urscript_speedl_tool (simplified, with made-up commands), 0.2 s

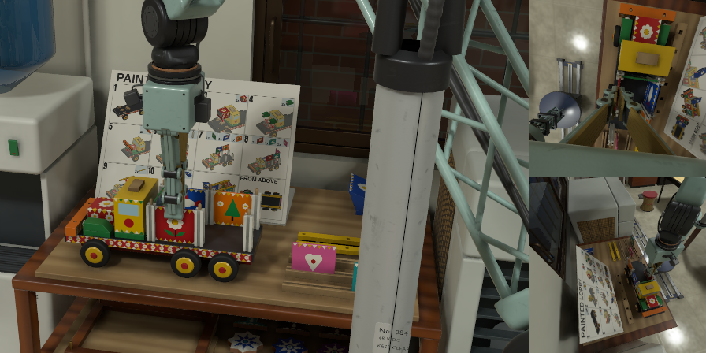R -137 612 1265, 0 100 0, 15 0 99, 3. Camera 756, 2 40 92, 100 -4 0

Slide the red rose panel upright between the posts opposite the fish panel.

speedl(in_tool([0.000, 0.000, 0.000, 0.00, 0.00, 0.00]), a=5)
rq_move(229)
